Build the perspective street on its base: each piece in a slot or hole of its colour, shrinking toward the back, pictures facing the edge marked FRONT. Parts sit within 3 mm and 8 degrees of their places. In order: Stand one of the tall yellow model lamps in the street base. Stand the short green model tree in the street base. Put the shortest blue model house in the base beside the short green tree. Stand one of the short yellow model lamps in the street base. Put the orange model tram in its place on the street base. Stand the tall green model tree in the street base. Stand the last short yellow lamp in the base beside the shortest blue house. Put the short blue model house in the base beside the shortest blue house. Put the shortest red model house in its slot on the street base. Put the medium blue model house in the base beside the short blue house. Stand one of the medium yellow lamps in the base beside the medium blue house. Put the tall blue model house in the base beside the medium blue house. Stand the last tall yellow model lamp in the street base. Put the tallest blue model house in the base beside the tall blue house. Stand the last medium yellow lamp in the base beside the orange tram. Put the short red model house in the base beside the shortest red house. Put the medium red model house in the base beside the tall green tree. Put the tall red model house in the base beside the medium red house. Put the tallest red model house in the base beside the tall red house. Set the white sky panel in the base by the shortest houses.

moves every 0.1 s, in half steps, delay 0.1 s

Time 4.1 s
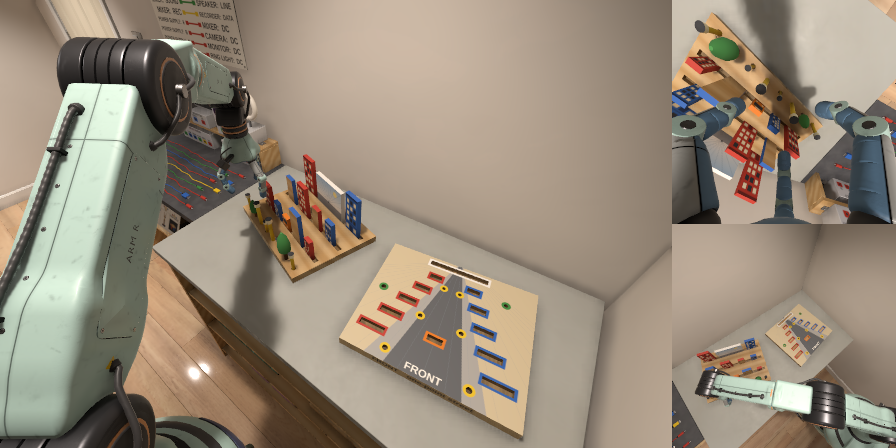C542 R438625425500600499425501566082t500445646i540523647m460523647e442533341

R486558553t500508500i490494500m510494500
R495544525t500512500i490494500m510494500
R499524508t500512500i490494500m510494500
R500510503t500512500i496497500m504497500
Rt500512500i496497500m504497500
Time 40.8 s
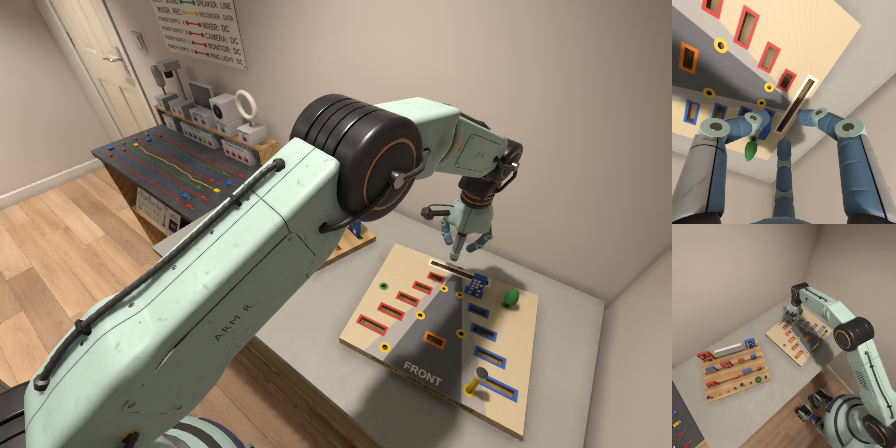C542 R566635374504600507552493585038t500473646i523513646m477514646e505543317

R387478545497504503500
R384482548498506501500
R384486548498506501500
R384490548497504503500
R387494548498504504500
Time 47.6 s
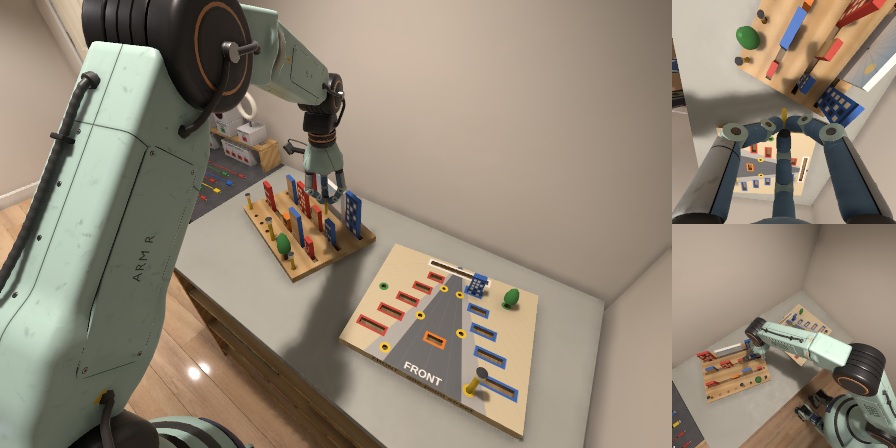C542 R494619399499600501583500556007t500490646i510505646m488506646e467520325

R608540446499516498500
R606540447499514498500
R606540447499514498500
R606542447502514499500
R608544446502514499500
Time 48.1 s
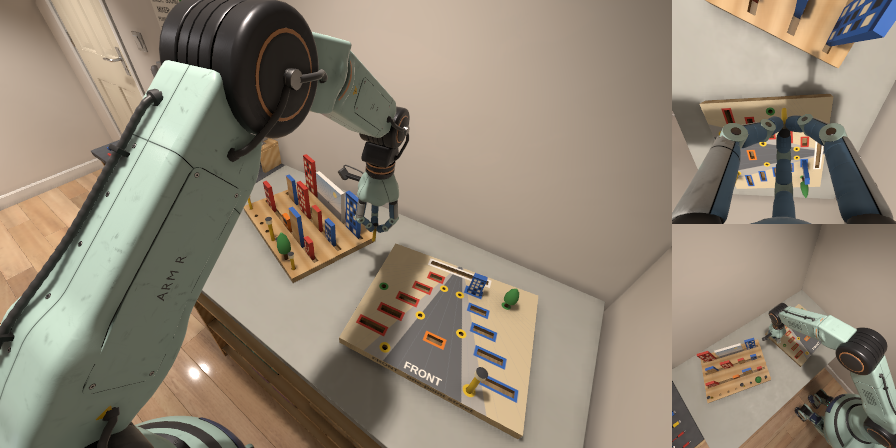C542 R524630384499600500590501543007t500490646i510505646m488506646e482524322

R605544448499514498500
R605546448499514498500
R600552449499514498500
R596554453500512497500
R575548462500510497500
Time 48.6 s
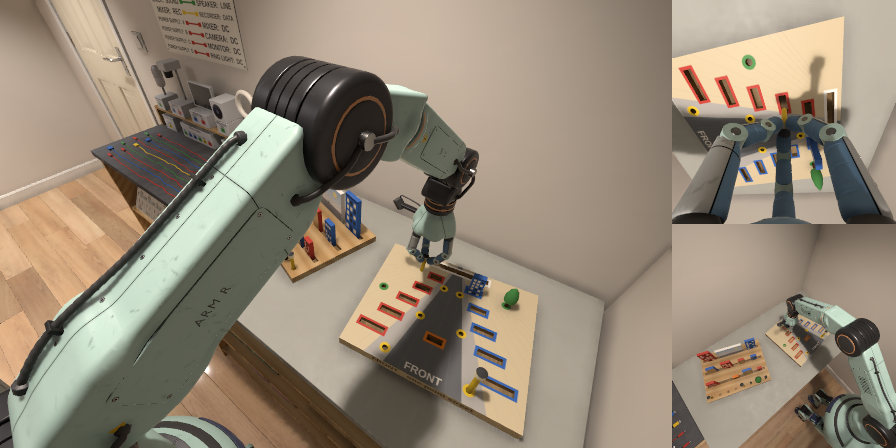C542 R550641371499600500595501532007t500490646i510505646m488506646e499537318

R545540476
R521528491500502500500
R506516498500502500500
hold
hold
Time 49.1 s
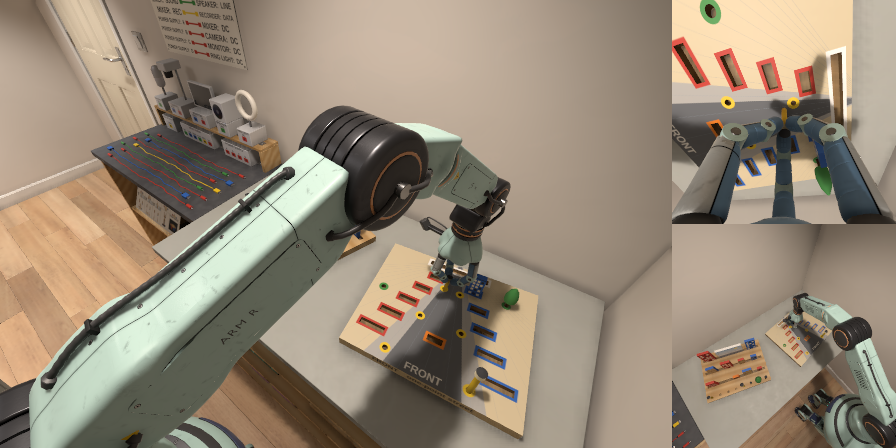C542 R565652364499600500597501526007t500490646i510505646m488506646e506546317

hold
hold
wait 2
R501502502
R502502506500500497500
R503504510499500496500
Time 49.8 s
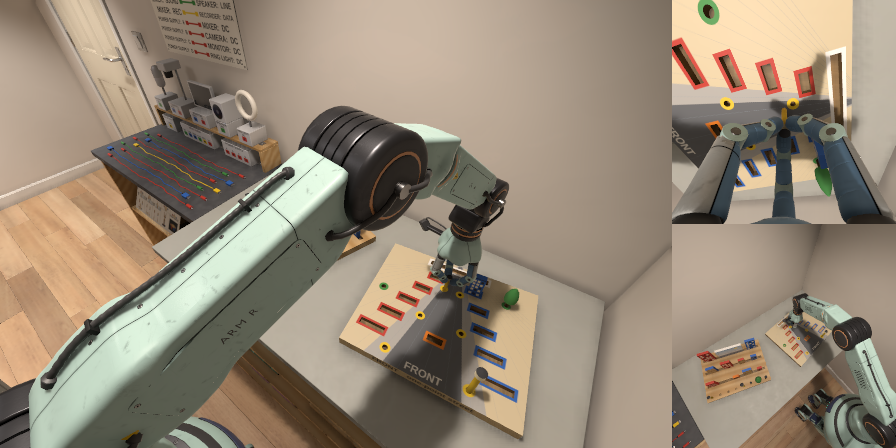C542 R565652364500600500597500526007t500490646i510505646m488506646e506546317

R503504510497500497500
R502504509497500497500
R503502510
R504504507499500498500
R502506506497500497500
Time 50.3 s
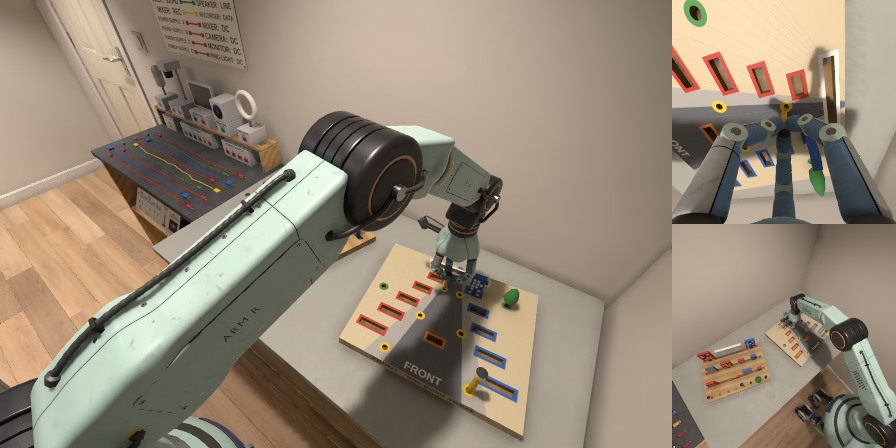C542 R566653367503600499597498526007t500490646i510505646m488506646e506548319

R502506506
R501506504
R500508500
R500510500
R500512500
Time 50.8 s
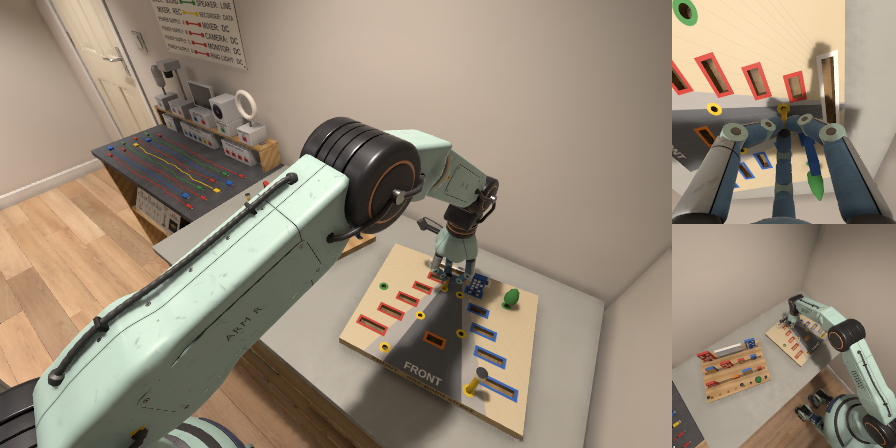C542 R566655368504600498597497526007t500490646i510505646m488506646e506550320

R500510500
R499510498
R500510500
R500508500
R500504500
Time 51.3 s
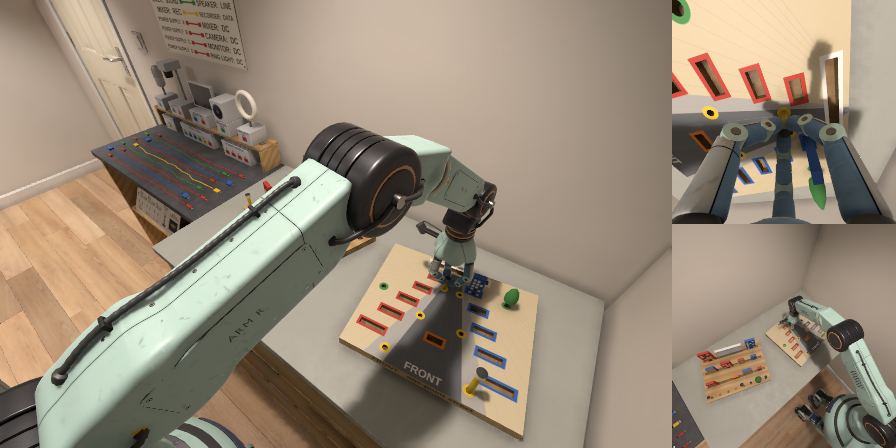C542 R566658368504600498597497526007t500490646i510505646m488506646e506552320

Ri485492491m516491490
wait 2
Rt500506497i492496496m508495495
Rt500501500i499500500m500500501
Rt500498500i502501500m498501500
Rt500496500i504502500m497502500
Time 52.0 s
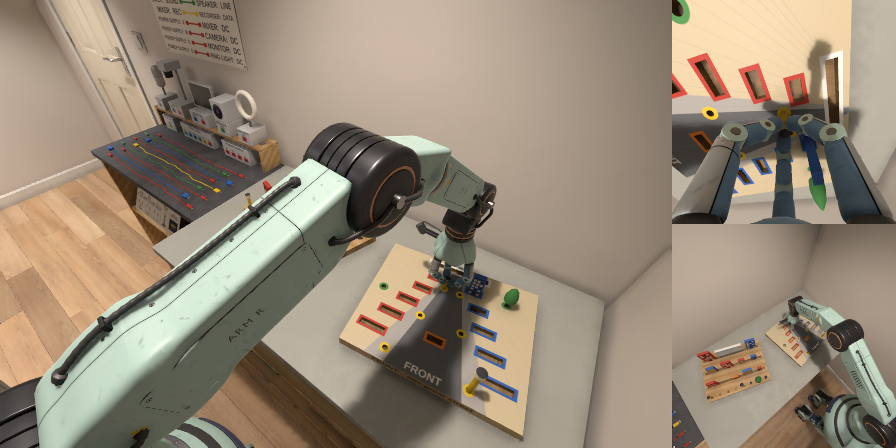C542 R566658368504600498597497526009t500489646i510506647m487507647e506552320

Rt500488500i509505500m492505500
Rt500487500i511506500m490506500
Ri508505500m494503500
Rm498501500
Rt500499500i501501500
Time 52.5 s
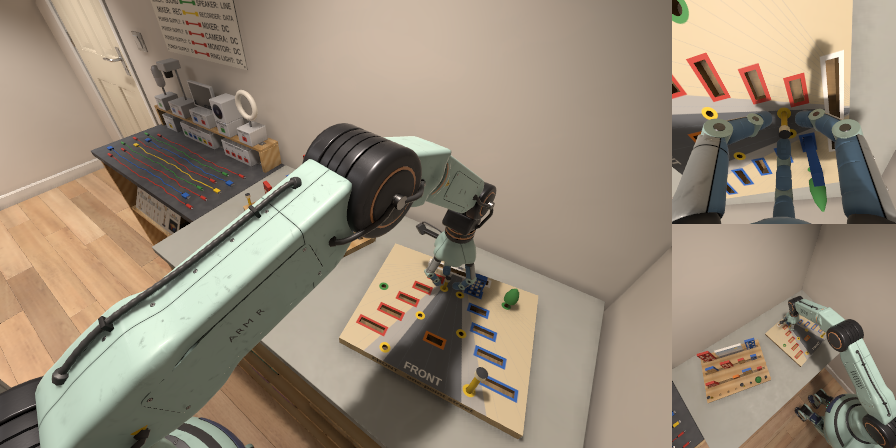C542 R566658368504600498597497526034t500475646i521512646m478512646e507552320

hold
hold
hold
R498490501
R497472503
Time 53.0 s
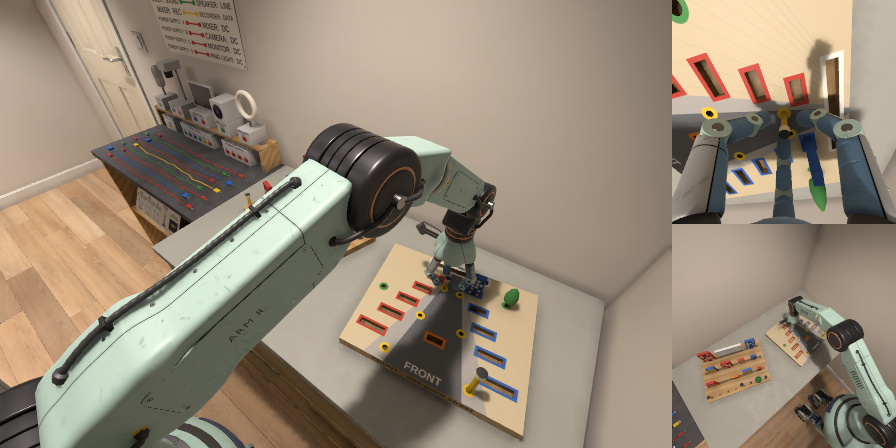C542 R566658368504600498597497526034t500475646i522513646m478512646e507552320

R480452511500498500500
R453438528500496500500
R425436543501494502500
R405444557501492502500
R396456562500492503500
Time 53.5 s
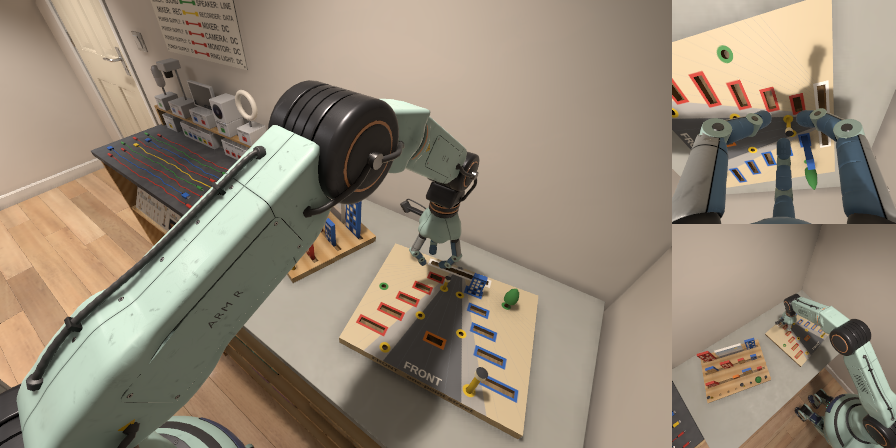C542 R554644375504600499596496529034t500475646i522513646m478512646e499541321

R390464564500490503500
R390470564500490503500
R389474567501490502500
R389478567501490502500
R389480567500492503500
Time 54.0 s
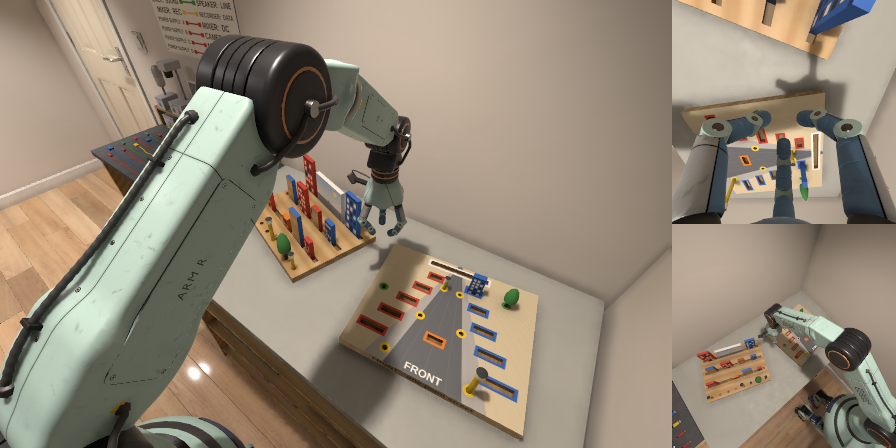C542 R523635393503600499592497538034t500475646i522513646m478512646e483532327

R388482568500492503500
R389486567501490502500
R388488565501490502500
R387490567500490503500
R387494567500490503500
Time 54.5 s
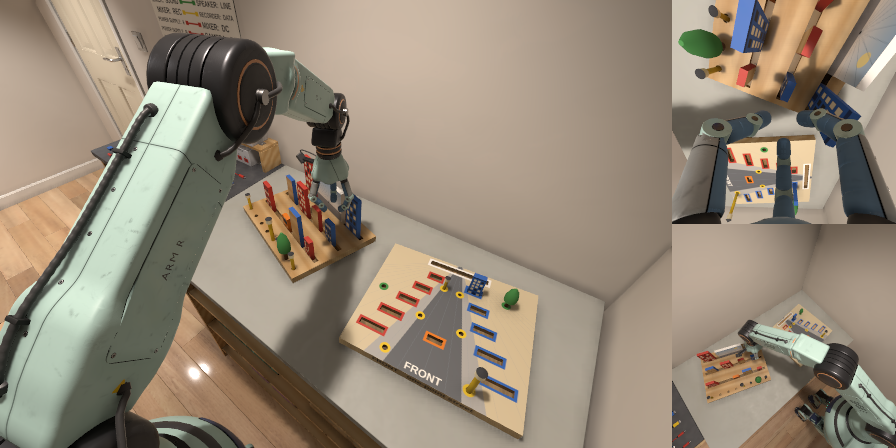C542 R492630412502600500589498546034t500475646i522513646m478512646e468532335

R389498567503490503500
R394510563503492503500
R399522559501492502500
R421532546501492502500
R455536527
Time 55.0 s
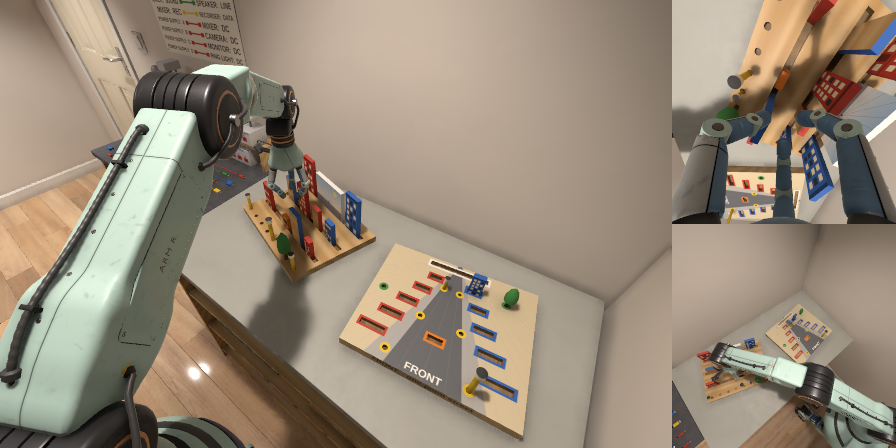C542 R465632428501600500585499553034t500475646i522513646m478512646e454543345

R483530511
R497516503
R500506500
hold
hold
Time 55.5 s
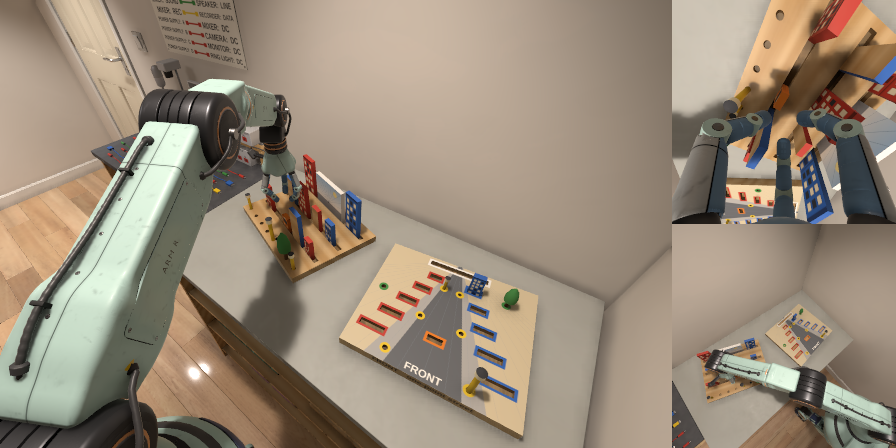C542 R459638431500600501584500554034t500475646i522513646m478512646e451550348

hold
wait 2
R501526502t500498500i502501500m498501500
R501552502
R501568502
R503572500
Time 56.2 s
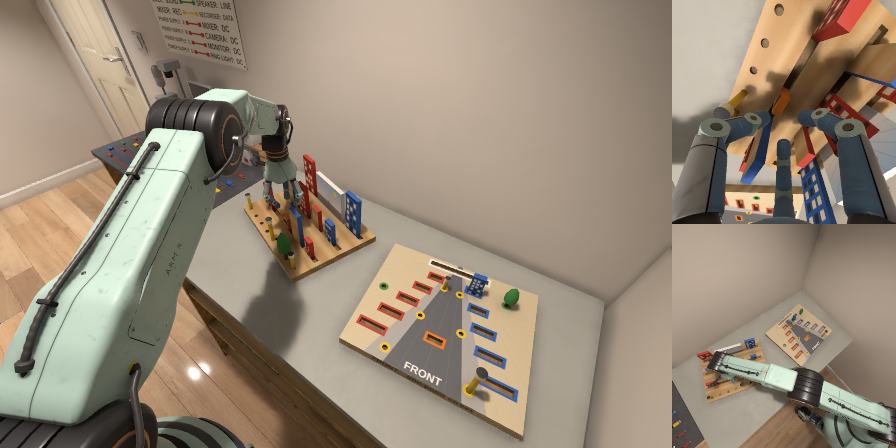C542 R459646432500600500584500554037t500473646i523513646m477513646e452553350

R502570499
R500558500
R500538500
R501518502
R500506500
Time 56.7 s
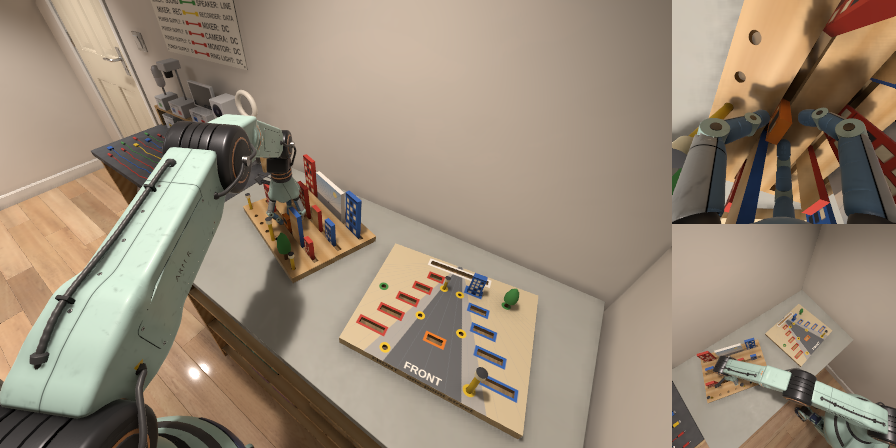C542 R459660432500600500584500554038t500473646i524514646m476513646e452562352

hold
hold
hold
Rt500504500i497498501m504498501
hold
Ri496498501
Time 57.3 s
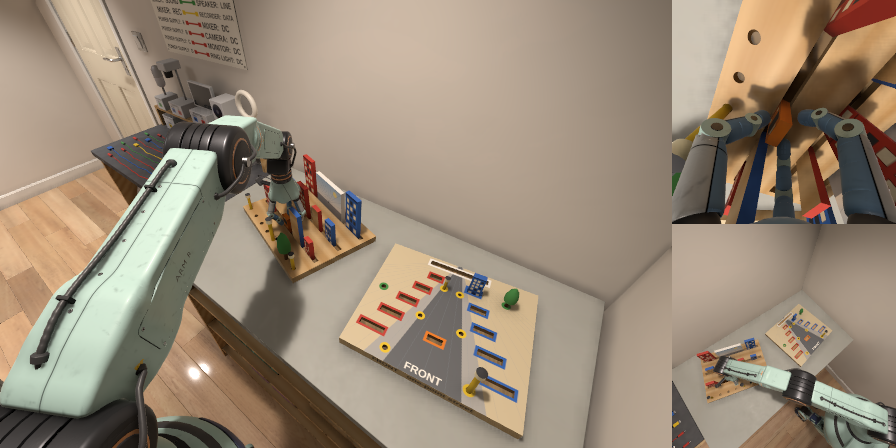C542 R459661432500600501584500554035t500475646i522513647m478512647e452563352

Ri496498501m504498501
Ri496498501m504498501
Ri496498500
Ri495497499m505497499
Ri495497499m506497499
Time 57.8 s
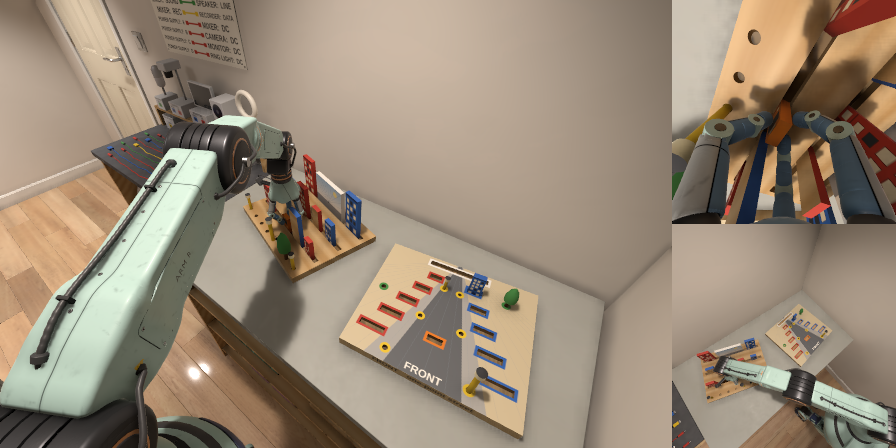C542 R459661432500600501584500554026t500477646i517510648m483510648e452563352

Ri495497499m506497498
Ri496497499
hold
Rm501499500
hold
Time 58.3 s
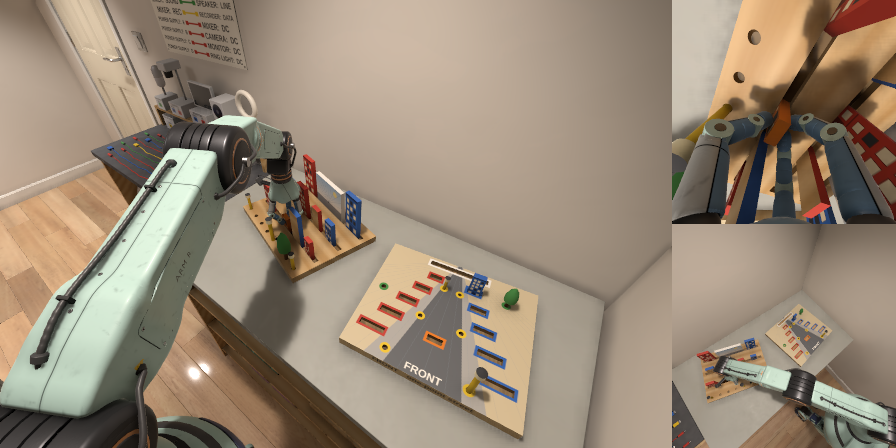C542 R459661432500600501584500554016t500477646i511506647m489506646e452563352

Rt500506500i499499500m501499500
Rt500512500
Rt500503500i498499499m502499499
Rt500502497i492494495m508494495
Rt500507495i486490491m514490491
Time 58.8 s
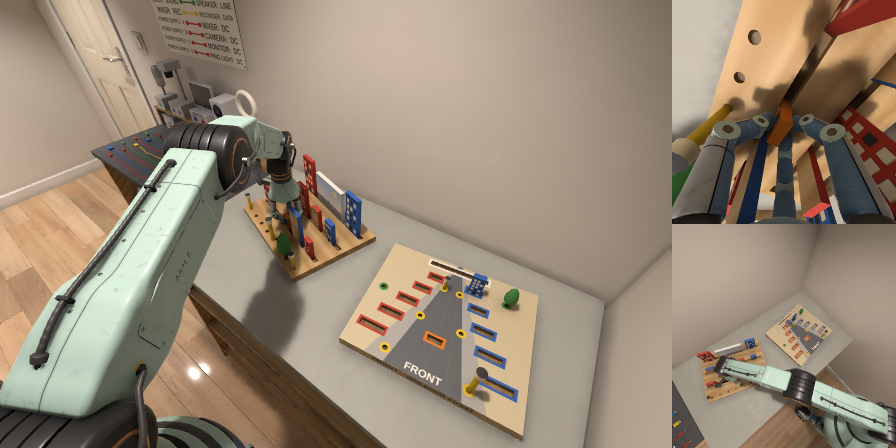C542 R459661431500600501584500554014t500480648i510507647m490507647e452562352

Rt500512493i485490490m515490490
R500496500t500513494i489492493m511492493
R500480500t500513494m512492492
R500458500
R502422499i489492493m512491492
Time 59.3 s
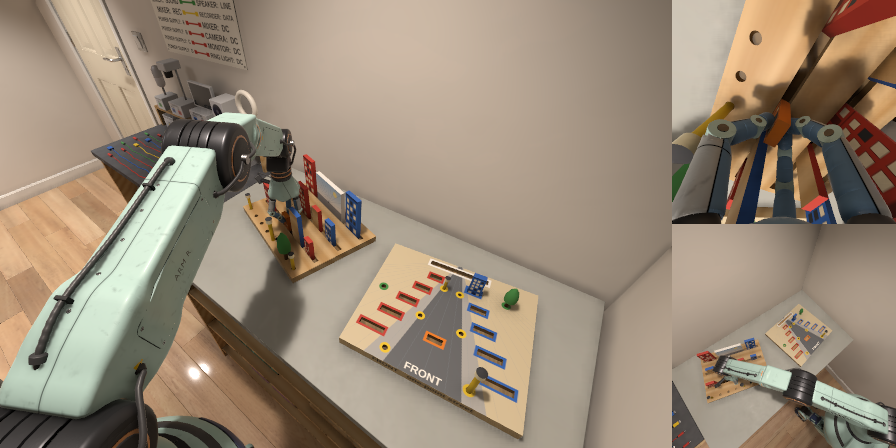C542 R459658432500600501584500554007t500479646i506504645m495504644e452561352

R503392497498498501500
R508376491
R516378485
R527404473500496500500
R538438461498494501500t500513494i490491493m512490491
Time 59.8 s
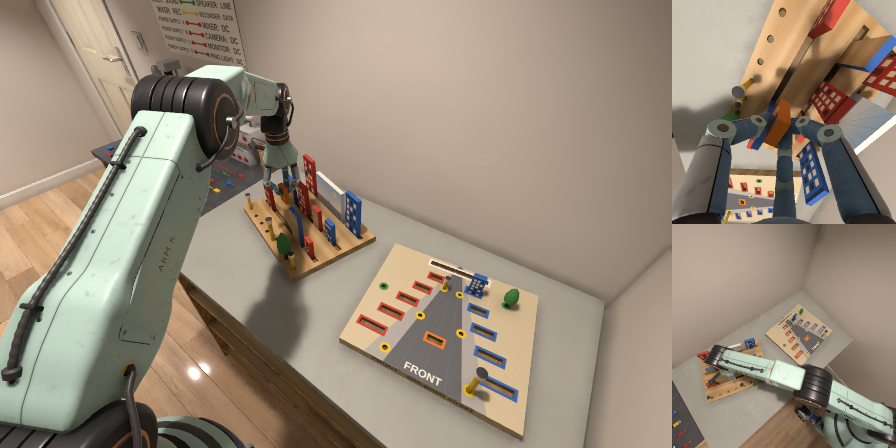C542 R461631430500600500583500555007t500479646i506504645m495504645e453545346

R555476445498492501500
R574502427498490501500
R586514412498488501500
R592514407498488501500
R592514407497488500500
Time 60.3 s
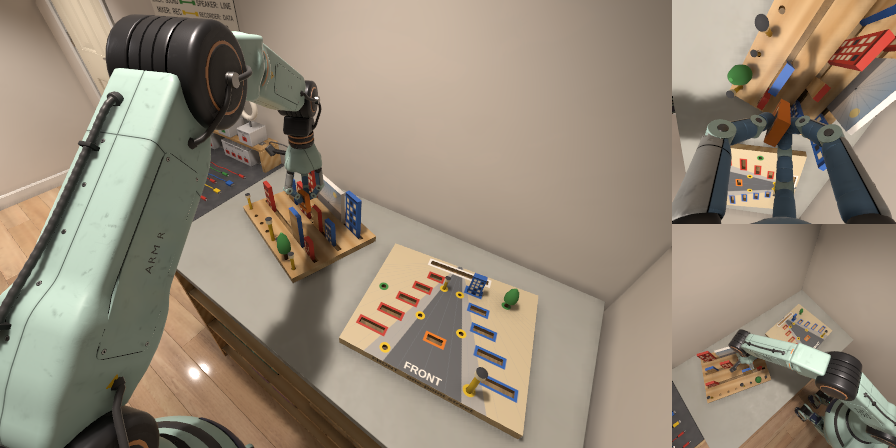C542 R478625413499600500578501562007t500479646i507504645m495504645e461528335

R590516408497486500500i491491494m512490491
R590516408498486501500
R592516407498488501500
R592516407497488500500
R590516408497486500500
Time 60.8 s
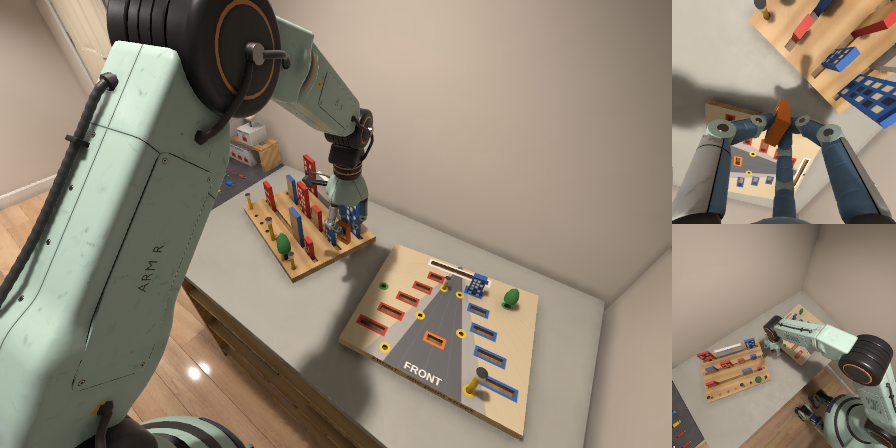C542 R506630384498600499569502572007t500479646i507504645m495504644e473519322

R592518407497486500500m511489491
R592520407497488500500
R593524409500488500500
R589528410498486501500
R589532410497486500500i492491494m512489490
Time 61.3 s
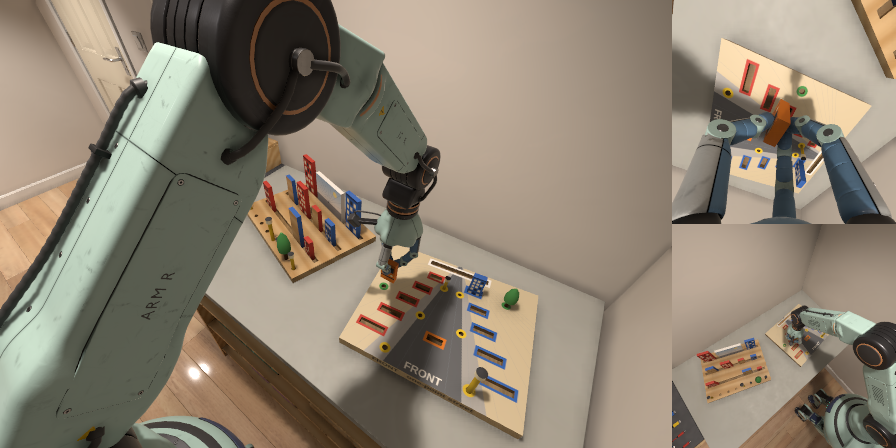C542 R529635361497600498561503579007t500479646i507504645m495504644e485518312

R589538412499488498500
R582550420499490498500
R571560429497490500500
R545556453
R520544481i493492495m511488490
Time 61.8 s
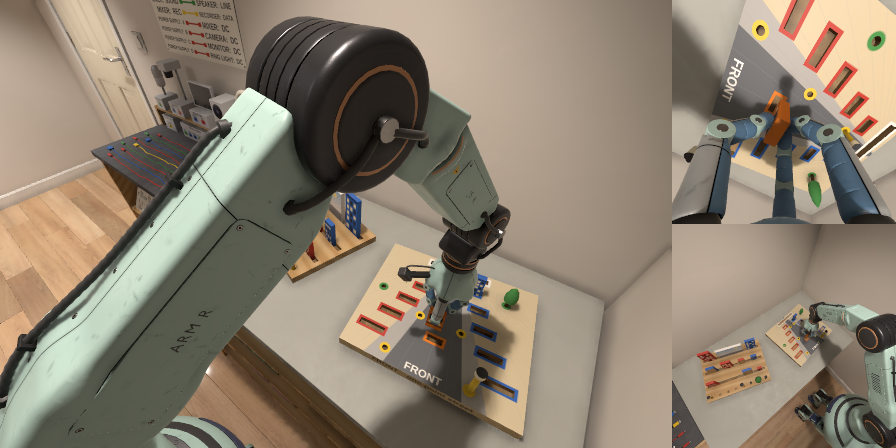C542 R553649337497600496551505586007t500479646i507503645m495504644e500526305

R505526496500498497500
R500510500
hold
R500502500
hold
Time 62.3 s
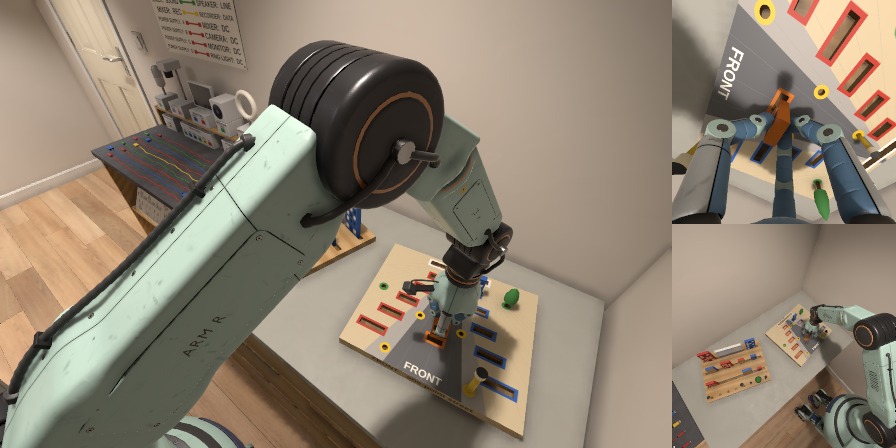C542 R554654335498600496550504587007t500479646i507503645m495503644e504529305

hold
Ri494492496
hold
hold
R499502498
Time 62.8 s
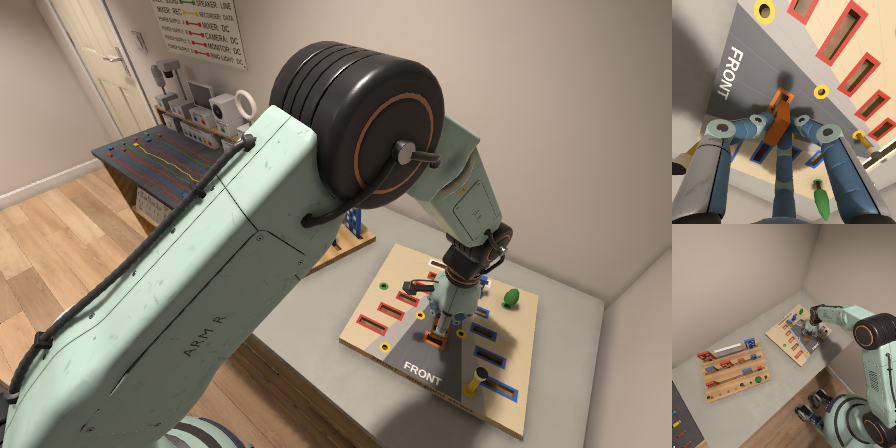C542 R555654335498600496550504587007t500479646i507503646m495503644e504530306

R497504500501502504500
R497508500
R499510498503502503500
R499510498503502503500
R499510498
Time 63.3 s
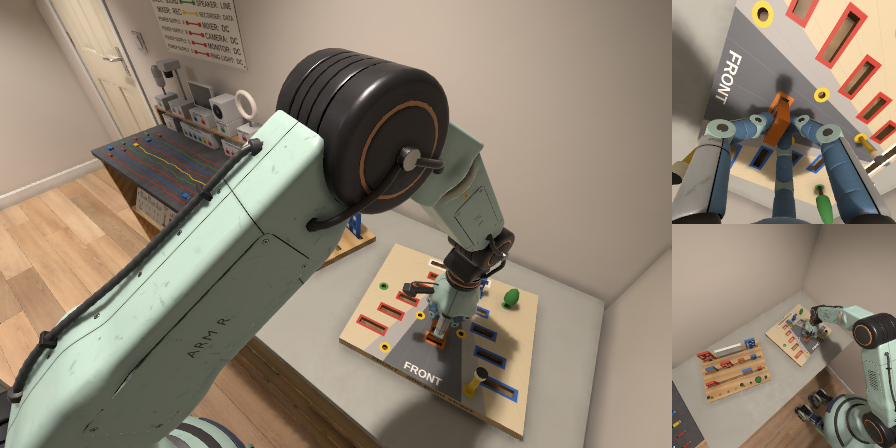C542 R554656335495600497551505586007t500479646i507503646m495503644e505531305

R500508500
R500508500
R500510500i495493496m511487490
R500510500
R500510500
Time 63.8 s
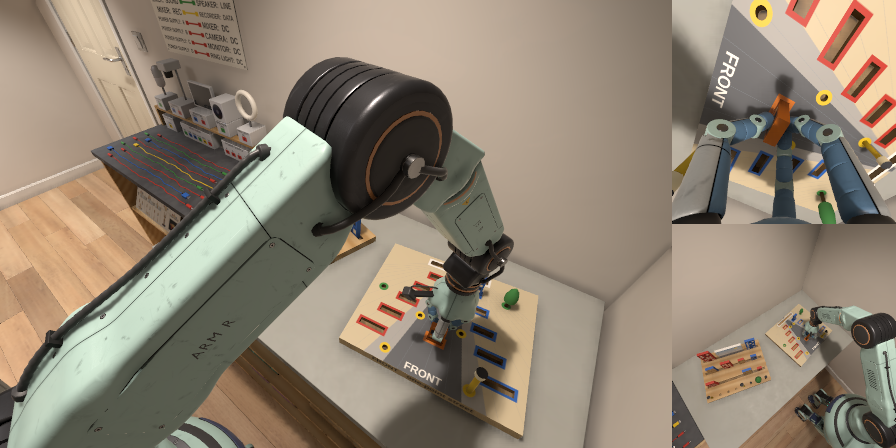C542 R554658335495600498551505586007t500478646i507503646m495503644e506532306

R500510500
R500510500
hold
hold
Rm511489491
Rt500507497i498497498m505494496
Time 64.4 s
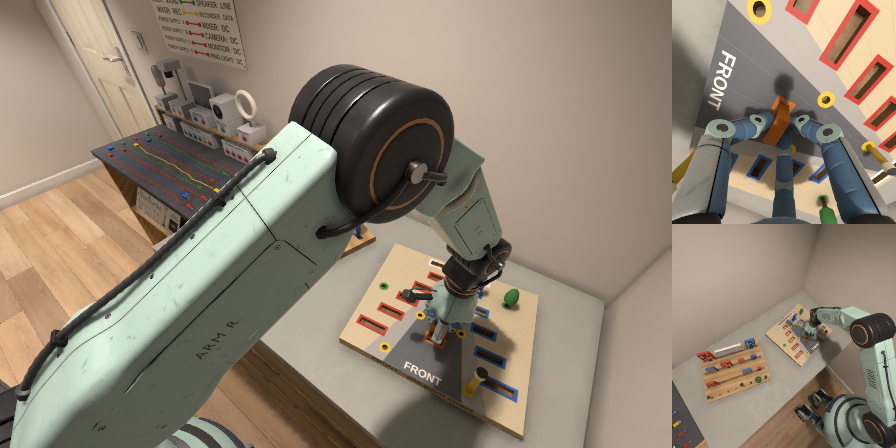C542 R554660335495600498551505586007t500478646i507503645m495503644e507534306

Rt500499500i501500500m499500500
Rt500498500i502501500m498501500
Rt500496500i504502500m496502500
Rt500490500i515509500m484509501
Rt500490500i515510501m483509502
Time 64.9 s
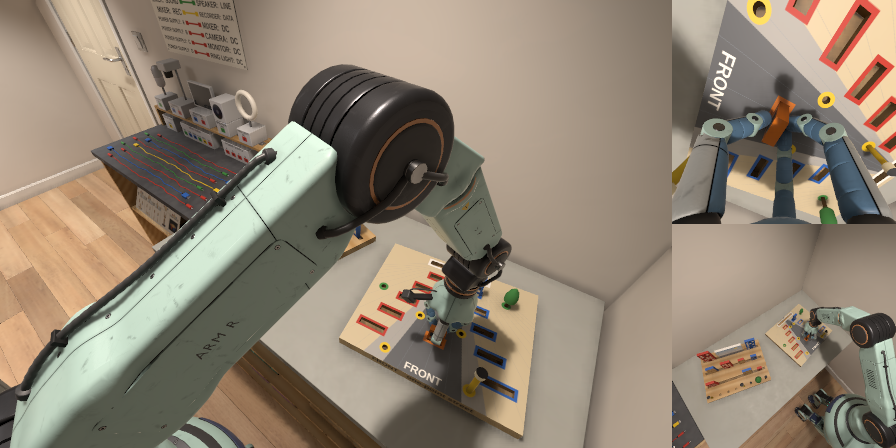C542 R554660335495600498551505586015t500474647i510505645m492505644e507534306

Rt500497500i511507501m487507502
Rt500505500
hold
hold
R500488500
